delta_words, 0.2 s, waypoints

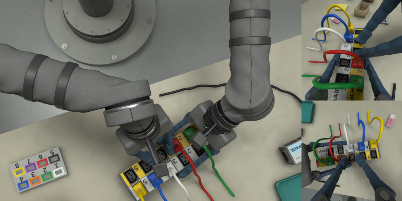R 21 774 -19, 23 91 -34, -83 0 -56, 28. L 58 821 -24, -53 70 -47, -55 14 82, 77. Camera 854, 0 99 13, 100 0 0

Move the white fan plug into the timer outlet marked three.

R right 17 down 12 near 24 cw 1 L down 13 away 1 tipaway 0 close 10
